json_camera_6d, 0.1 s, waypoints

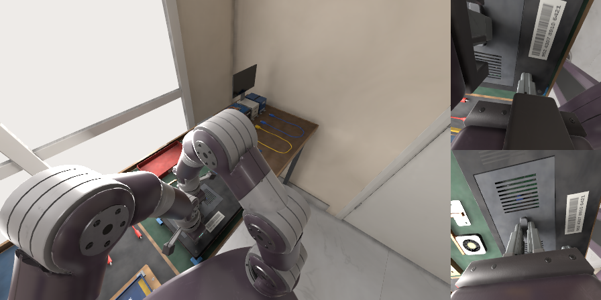R -120 223 684, 0 71 71, 75 47 -47, 13. L -108 303 604, 0 70 71, 75 47 -46, 0. Base. Camera 1485, 0 -71 -71
{"right": {"position": [-0.120, 0.223, 0.684], "rotation": [0.660, -0.531, 0.532, 0.751, 0.467, -0.466], "gripper": 0.013}, "left": {"position": [-0.108, 0.303, 0.604], "rotation": [0.657, -0.535, 0.532, 0.754, 0.467, -0.462], "gripper": 0.000}, "base": [0.000, 0.000, 0.000]}

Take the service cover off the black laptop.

{"right": {"position": [-0.119, 0.219, 0.679], "rotation": [0.663, -0.528, 0.531, 0.748, 0.469, -0.469], "gripper": 0.000}, "left": {"position": [-0.108, 0.309, 0.608], "rotation": [0.657, -0.538, 0.529, 0.754, 0.467, -0.462], "gripper": 0.000}, "base": [0.000, 0.000, 0.000]}
